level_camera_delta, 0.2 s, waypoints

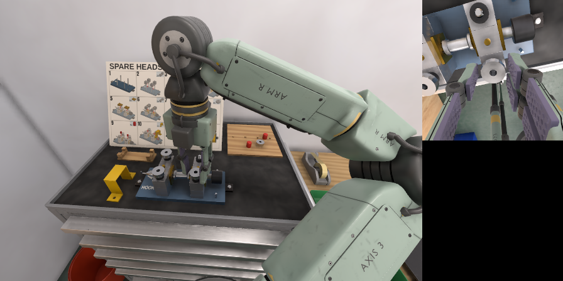R -37 277 255, 0 100 0, 95 0 -30, 35. Base. Camera 1348, 0 61 80, 100 0 0

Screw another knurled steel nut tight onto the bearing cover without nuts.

R500501500500444499500 B500500500
